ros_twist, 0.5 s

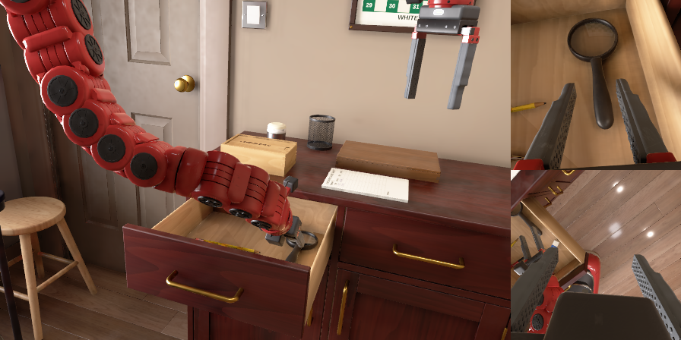R 699 -137 438, 0 0 -100, 0 -100 0, 80. L 592 87 68, 54 48 -69, 66 -75 0, 43. Camera 153 -614 542, 41 84 -35, 91 -42 5

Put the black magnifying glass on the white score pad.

right_twist: {linear: {x: 0.000, y: 0.000, z: 0.000}, angular: {x: 0.00, y: 0.00, z: 0.00}}
right_gripper: {position: 0.080}
left_twist: {linear: {x: 0.069, y: 0.056, z: -0.081}, angular: {x: 0.01, y: -0.01, z: 0.00}}
left_gripper: {position: 0.040}
